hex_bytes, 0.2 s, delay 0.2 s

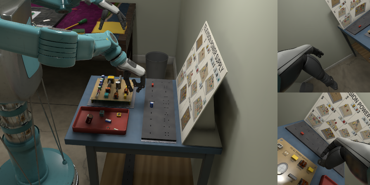R -3 581 881, -1 100 0, 100 1 -7, 3, tips 15 33 124, 16 59 125, 7 43 74. L -122 484 1293, 0 100 0, -99 0 -11, 96, tips 15 12 123, 21 -106 124, 4 -106 125. Base. Camera 654, 1 56 83, 100 -2 0

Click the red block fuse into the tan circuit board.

9EC90C8007EC7FC7E8F53800800800800800800800800800800800800800800800000800800800800800800800800800800800800
